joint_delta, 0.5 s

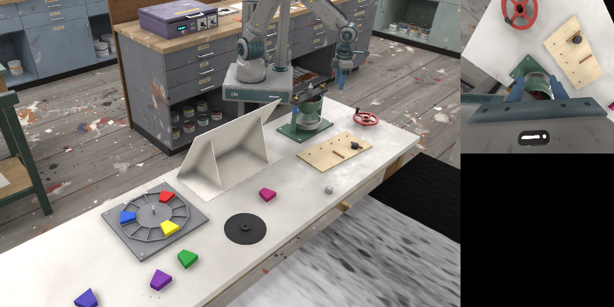R joints -36 24 31 105 -16 56 -26, 300 413 232, 1 -1 -100, 99 17 1, 52. Torso joints 541. Base. Camera 1891 158 952, -81 -12 -58, -14 99 0

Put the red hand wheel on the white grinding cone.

R360642461393440471647500 B500500500
